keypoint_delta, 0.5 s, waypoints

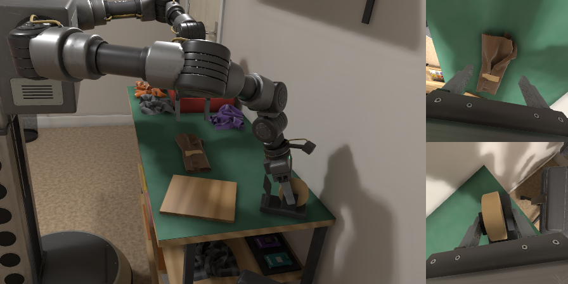R 259 546 829, 41 91 -9, -21 0 -98, 56. L -32 497 1194, 5 98 -20, 97 0 24, 90. Base. Camera 608, 4 44 90, 100 -8 0

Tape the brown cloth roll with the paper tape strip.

R526488498485499517522500534 L498499501500500499500501499
